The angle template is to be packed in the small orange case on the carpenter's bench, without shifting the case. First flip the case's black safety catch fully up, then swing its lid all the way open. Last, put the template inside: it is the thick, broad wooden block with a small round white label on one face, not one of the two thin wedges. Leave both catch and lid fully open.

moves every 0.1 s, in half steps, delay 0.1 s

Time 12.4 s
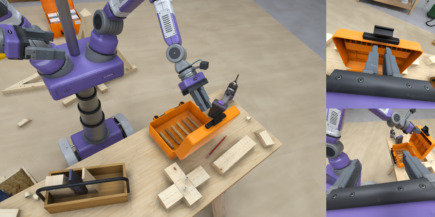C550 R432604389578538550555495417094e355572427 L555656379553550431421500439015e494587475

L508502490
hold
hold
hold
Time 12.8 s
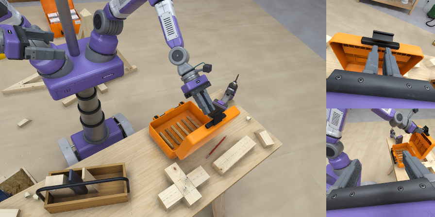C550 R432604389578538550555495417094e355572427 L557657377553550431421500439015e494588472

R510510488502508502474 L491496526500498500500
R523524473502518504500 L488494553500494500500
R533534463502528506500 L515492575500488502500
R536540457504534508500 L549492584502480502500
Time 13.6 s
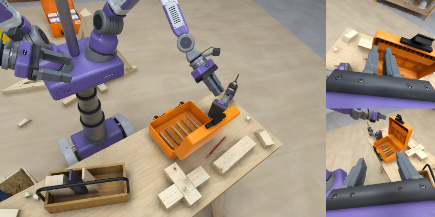C550 R442617374587544522523503403068e356572426 L572654401565552444435499424015e493583482

R518546449504536508500 L576496561502478502500e495504476
R514546449504538508500 L560496548502482502500e493504474
R508546448504538508500 L543496532502488500500
R504546450504536510500 L531498525502490500500
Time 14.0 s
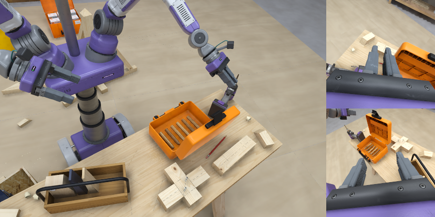C550 R446627363588548500496507400068e357573424 L587653413571554455447499415015e493584479

R502548450504536510500 L517498515
R500548450504536508500 L504500504
R494548450504538508500
R490550452504538510500
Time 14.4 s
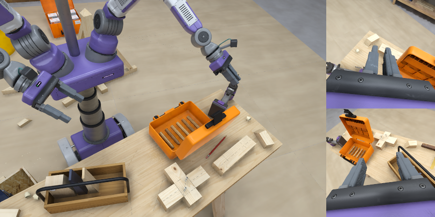C550 R446637352582554479470509405068e359574421 L590653416572554458450500414015e492585477

R486550455504536510500
R482552455504536508500
R480552455504536508500
R478552457504536508500
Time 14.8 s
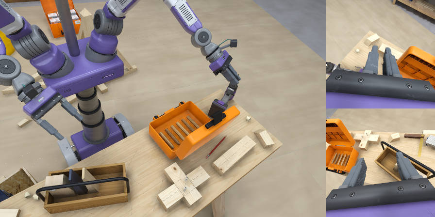C550 R443648343570560460445510417068e362575417 L590653416572554458450500414015e493585477

R479548463502534508500
R477546469502532508500e495518466
R475546471504530508500e486524460
R471546467504534508500e490526460
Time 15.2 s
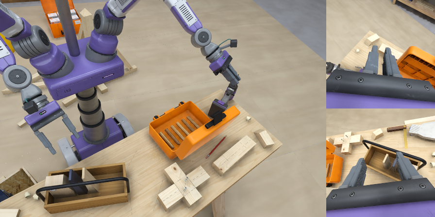C550 R439658335555564447426508433068e363577411 L590653416572554458450500414015e492585477

R469552471504536508500e505522462
R469554473504536508500
R467554477504536508500
R463556479504536510500 L500500500
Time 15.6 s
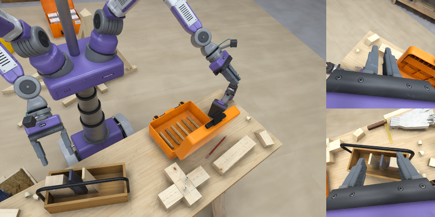C550 R432669329536569437411506455068e363582403 L590653416572554458450500414015e493585477

R465550485504534508500
R472544489502528508500
R478534493502522506500
R484524497502516504500
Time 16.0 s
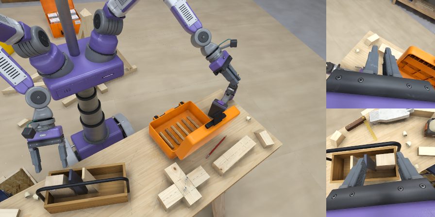C550 R425680326517572433403501477068e367587396 L589653415572554458450500414015e493585477

R490514498502510502500
hold
hold
hold
R502514494492500498500
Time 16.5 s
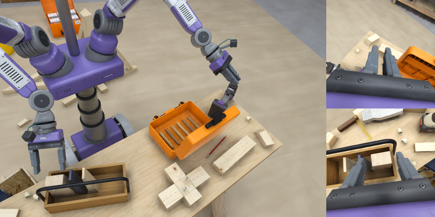C550 R423682325512573433402500483068e369589393 L590653415572554458450500414015e493585477

R504530488482500499500
R503544486478500497500
R507544486476498495500
R506538488482498497500
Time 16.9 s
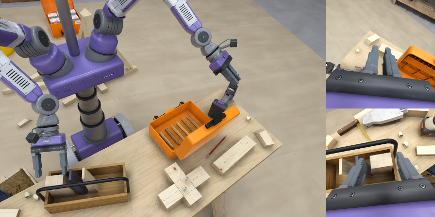C550 R424687323513566426401499483068e370594388 L590653415572554458450500414015e493585477

R504528492488500498500
R502520494492500498500
R500514496
R500506498
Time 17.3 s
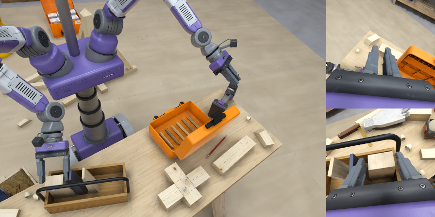C550 R425694321514558420402500482068e371602382 L590653416572554458450500414015e493585477

hold
R500500500500500500460
R500500500500500500460
R500500500500500500460
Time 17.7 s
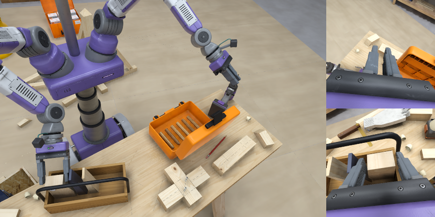C550 R425695321515557419402500482066e371603381 L590653416572554458450500414015e493585477

R500500500500500500460
R500500500500500500490
R500500500500500500490
R500500500500500500490
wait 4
R500482500504500502500
R500462502510500504500
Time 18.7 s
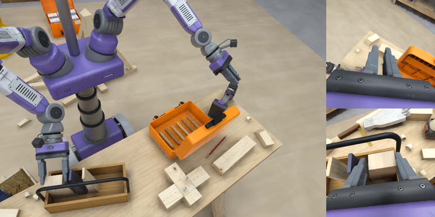C550 R425695321515557419402500482061e370603381 L590653416572554458450500414015e493585477

R500438502518500505500
R498424506524502505500
R498416506526502505500
R498420504528500505500e488458547
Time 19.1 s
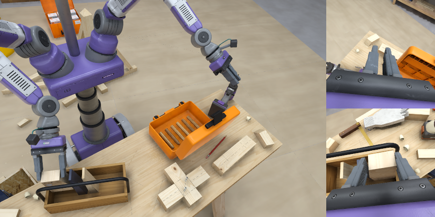C550 R425683322513567427402499483061e370592390 L590653415572554458450500414015e493585477

R498424504530500505500e477480527
R500430506534500505500e478494511
R500434508538500507500
R502440510538500507500
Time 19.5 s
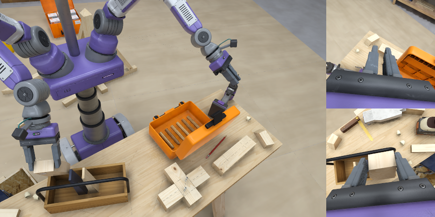C550 R424667323509582444401500483061e366586397 L589653415572554458450500414015e493585477

R513452520536506505500
R531470533530518499500e521518477
R548486542522528497500
R558498546514534495500
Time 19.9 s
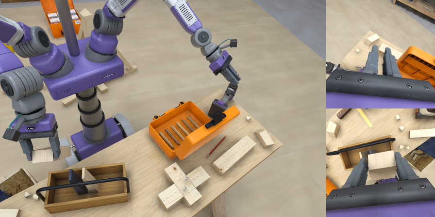C550 R428657327505594466401502489061e368588394 L589653415572554458450500414015e493585477

R562502550512536496500
R564504550510536494500
R562506550510538494500
R562504548510538494500
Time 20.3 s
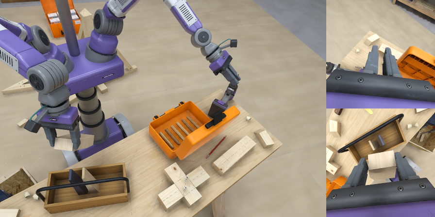C550 R440657337502597475401505514061e377590392 L590653415572554458450500414015e492585477

R564504550512536494500
R564504550512536494500
R564504548510536494500
R566504547510536494500
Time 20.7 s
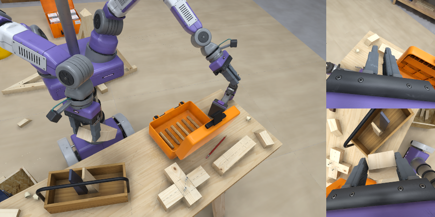C550 R454658348500598482409508542061e387592392 L590653415572554458450500414015e492585477

R568508551510538494500
R572514555510538494500
R578520559510534494500
R584528563510532494500
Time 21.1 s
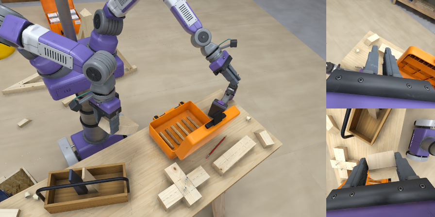C550 R468660358500599489425508565061e399595392 L589653415572554458450500414015e492585477

R587534565510532494500
R589536565508530494500
R589536565508530494500
R589536565508530494500
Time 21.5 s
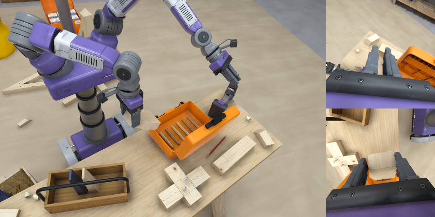C550 R487667372502600495443505582061e413601395 L590653415572554458450500414015e492585477

R587538565508530494500
R586538563510530494500
R586546553510522490500
R581560535511506482500
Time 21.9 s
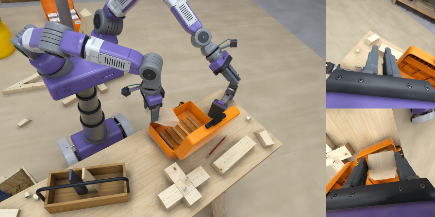C550 R505675386506600500463502593061e429610401 L590653416572554458450500414015e492585477

R573574515513492475500
R562580496513484471500
R556584492513480469500
R550590498513482467500
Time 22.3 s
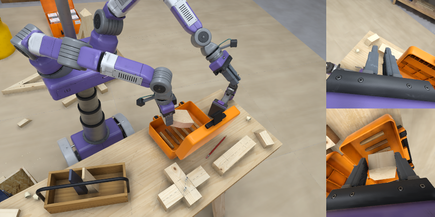C550 R521690391520597510461499592061e437624402 L590653416572554458450500414015e492585477

R542590506513488467500
R528580511513494469500
R518564511513498473500
R510548508509498480500
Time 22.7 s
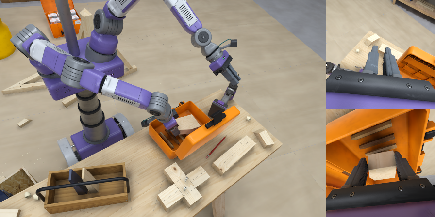C550 R530709392539590521453499588061e436639396 L590653415572554458450500414015e492585477

R506534506507498484500
R504522504506500488500
R502512500
hold
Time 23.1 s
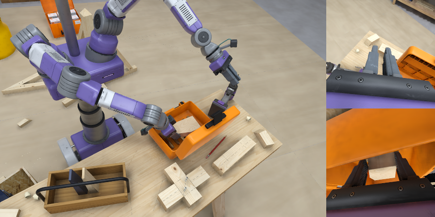C550 R532717393550582527452500588061e433645392 L590653416572554458450500414015e493585477

hold
R500500500500500500500
hold
hold
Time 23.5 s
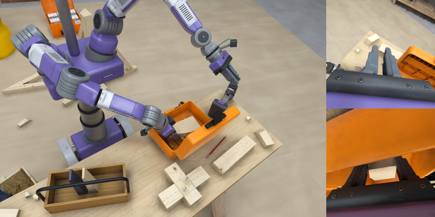C550 R532717393551582527453500588061e433646391 L590653416572554458450500414015e493585477

hold
R502500500500500500513
hold
hold
hold
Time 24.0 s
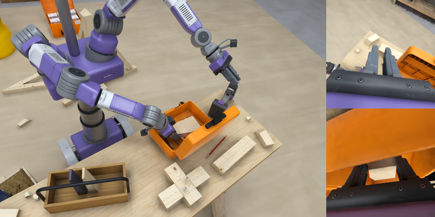C550 R532717393550582527453500588061e433646392 L589653415572554458450500414015e493585477

hold
hold
hold
R496490498
R490474496500500502500e490486488
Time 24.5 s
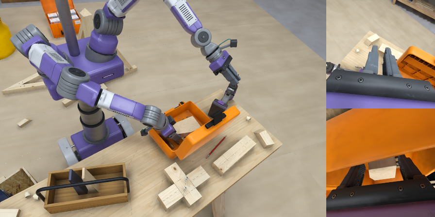C550 R532717393551582527453500588074e433646392 L590653415572554458450500414015e493585477

R486448495e477470483
R480426497
R474410499
R470400505
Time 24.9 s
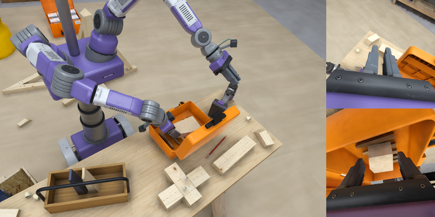C550 R529707393550582527453500588074e429639388 L590653415572554458450500414015e493585477

R468394511
R466394511
R470408509
R476424509
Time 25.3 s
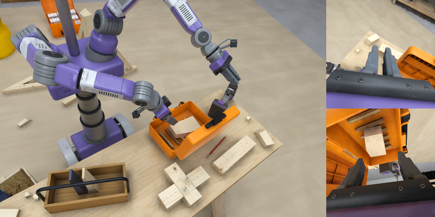C550 R523685394550582527453500588074e420623386 L590653415572554458450500414015e493585477

R482444507
R488460504
R492478504
hold
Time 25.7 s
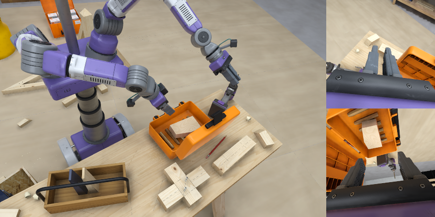C550 R519672396550582527453500588074e415615387 L590653416572554458450500414015e493585477

R500498500
hold
hold
hold
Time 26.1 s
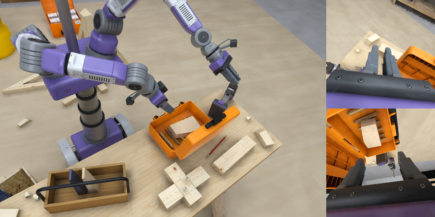C550 R518671396550582527453500588074e415614387 L590653415572554458450500414015e493585477

hold
hold
hold
hold
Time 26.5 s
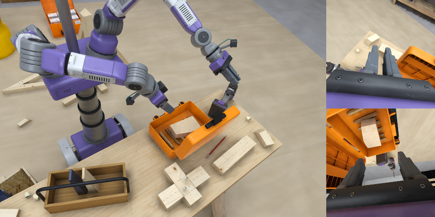C550 R518671396550582527453500588074e415614387 L590653415572554458450500414015e493585477

done
